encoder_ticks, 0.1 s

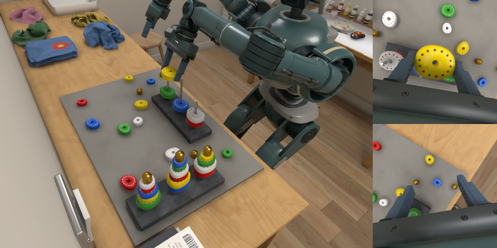R joints 141 54 -123 112 -84 89 85, 457 -303 257, 32 -24 -92, -58 -81 1, 77. L joints 114 6 -94 93 -89 91 101, 455 -39 219, 38 10 -92, 26 -97 1, 67. Torso joints 317. Base. Camera 716 672 700, -31 -65 -69, -93 37 6
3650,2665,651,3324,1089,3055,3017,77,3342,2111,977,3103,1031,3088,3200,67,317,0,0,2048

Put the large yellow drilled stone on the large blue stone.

3650,2665,651,3325,1089,3055,3018,77,3349,2122,984,3162,1039,3094,3246,57,317,0,0,2048
